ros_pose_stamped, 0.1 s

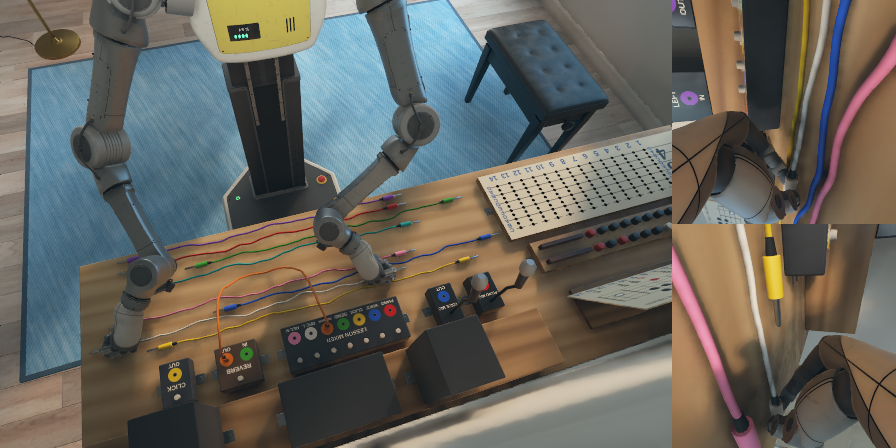R 606 -543 14, -1 -79 -61, 100 -1 0, 0, tips 17 38 134, 17 62 136, 7 47 71, -11 45 62. L 603 201 14, 0 78 -62, -100 0 0, 1, tips 17 -40 133, 18 -64 134, 7 -49 67, -11 -46 60. Base. Camera 947 -97 1074, -44 16 -88, 28 96 4
right_pose: {position: {x: 0.6064, y: -0.5435, z: 0.0137}, orientation: {x: 0.639, y: 0.631, z: -0.312, w: 0.310}}
right_gripper: {position: 0.0003}
right_thumb: {thumb_x: 0.0165, thumb_y: 0.0383, thumb_z: 0.1340}
right_index: {index_x: 0.0171, index_y: 0.0624, index_z: 0.1361}
right_middle: {middle_x: 0.0073, middle_y: 0.0470, middle_z: 0.0706}
right_ring: {ring_x: -0.0106, ring_y: 0.0449, ring_z: 0.0624}
left_pose: {position: {x: 0.6027, y: 0.2010, z: 0.0140}, orientation: {x: -0.635, y: 0.637, z: 0.308, w: 0.308}}
left_gripper: {position: 0.0006}
left_thumb: {thumb_x: 0.0168, thumb_y: -0.0397, thumb_z: 0.1333}
left_index: {index_x: 0.0177, index_y: -0.0642, index_z: 0.1345}
left_middle: {middle_x: 0.0073, middle_y: -0.0488, middle_z: 0.0674}
left_ring: {ring_x: -0.0107, ring_y: -0.0462, ring_z: 0.0602}
base: {forward: 0.0000, left: 0.0000, turn_left: 0.000}

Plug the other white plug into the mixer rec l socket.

right_pose: {position: {x: 0.5904, y: -0.5425, z: 0.0399}, orientation: {x: 0.639, y: 0.631, z: -0.312, w: 0.309}}
right_gripper: {position: 0.0000}
right_thumb: {thumb_x: 0.0180, thumb_y: 0.0538, thumb_z: 0.1290}
right_index: {index_x: 0.0205, index_y: 0.0450, index_z: 0.1296}
right_middle: {middle_x: 0.0073, middle_y: 0.0475, middle_z: 0.0685}
right_ring: {ring_x: -0.0106, ring_y: 0.0456, ring_z: 0.0604}
left_pose: {position: {x: 0.5877, y: 0.1989, z: 0.0405}, orientation: {x: -0.636, y: 0.637, z: 0.307, w: 0.309}}
left_gripper: {position: 0.0000}
left_thumb: {thumb_x: 0.0173, thumb_y: -0.0497, thumb_z: 0.1303}
left_index: {index_x: 0.0187, index_y: -0.0542, index_z: 0.1314}
left_middle: {middle_x: 0.0073, middle_y: -0.0488, middle_z: 0.0677}
left_ring: {ring_x: -0.0106, ring_y: -0.0454, ring_z: 0.0608}
base: {forward: 0.0000, left: -0.0001, turn_left: 0.000}
